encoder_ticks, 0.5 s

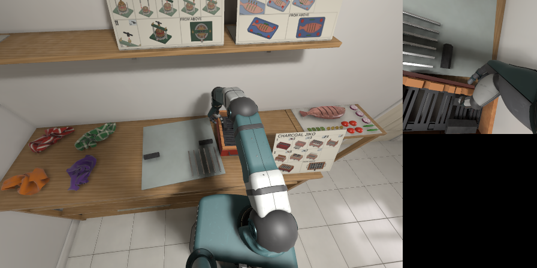R joints -15 69 57 50 -59, 670 143 169, -11 -56 -82, 27 78 -57, 25, tips 15 19 124, 15 75 125, 6 44 74. Torso joints 852. Base. Head 7 55. Camera 12 182 953, 57 7 -82, 12 -99 0
1876,2829,2700,2613,1381,25,15,19,124,15,75,125,6,44,74,852,0,0,2048,2126,2674

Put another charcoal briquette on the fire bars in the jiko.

1818,2829,2834,2451,1888,25,15,20,124,15,75,125,6,44,74,852,0,0,2048,2126,2674
